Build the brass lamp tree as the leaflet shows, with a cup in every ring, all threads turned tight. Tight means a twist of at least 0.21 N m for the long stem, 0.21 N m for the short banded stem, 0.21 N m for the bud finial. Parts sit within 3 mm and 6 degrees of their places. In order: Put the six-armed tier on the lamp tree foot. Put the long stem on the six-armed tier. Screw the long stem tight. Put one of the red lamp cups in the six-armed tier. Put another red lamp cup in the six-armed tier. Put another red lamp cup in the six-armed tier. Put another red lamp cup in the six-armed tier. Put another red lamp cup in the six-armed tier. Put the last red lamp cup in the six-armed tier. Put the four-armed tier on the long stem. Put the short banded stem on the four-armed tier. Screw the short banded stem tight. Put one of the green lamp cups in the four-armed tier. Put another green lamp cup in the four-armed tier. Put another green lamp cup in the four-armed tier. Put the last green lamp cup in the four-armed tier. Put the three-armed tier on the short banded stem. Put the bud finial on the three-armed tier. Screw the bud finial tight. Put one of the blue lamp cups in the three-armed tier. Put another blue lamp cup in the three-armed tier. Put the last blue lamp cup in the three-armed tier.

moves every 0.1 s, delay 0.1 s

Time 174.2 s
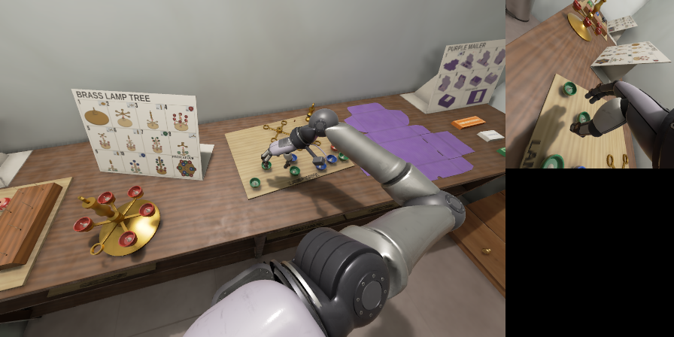C554 R520612341499600500401499512050t513508605i520571606m506571605r492534555e592584287 E469554

R561504534500508499500
R560504534500508499500
R560504535500508499500
R560504534500508499500
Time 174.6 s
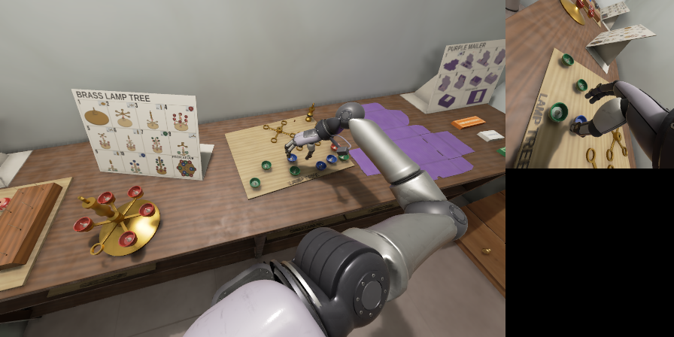C554 R541613352499600500402499521050t513508605i520571606m506571605r492534555e593586284 E469554

R561503534500508499500
R561504534500508499500
R560504534501509499500
R559507534500508499500
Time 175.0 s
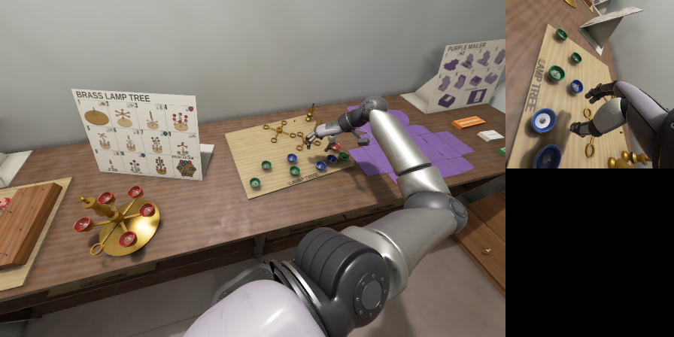C554 R561615364499600499405499530050t513508605i520571606m506571605r492534555e592583288 E469554

R557509533500508499500
R548513528501507498500
R537514521501506498500
R522511512
